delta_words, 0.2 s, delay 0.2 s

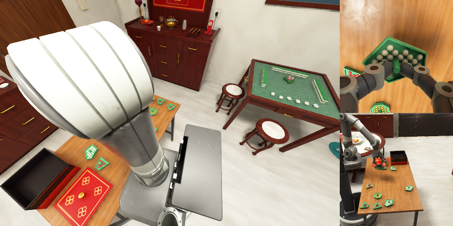R -313 616 337, -8 100 5, -91 -9 40, 7, tips 0 -17 175, 30 95 176, 0 14 178, -30 94 176. Base. Head -76 53. Camera 812, 0 80 60, 100 0 0

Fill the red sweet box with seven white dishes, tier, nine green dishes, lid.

R left 92 near 75 tipnear 1 cw 12 close 7t500512495m500483493r500500500 B500500500
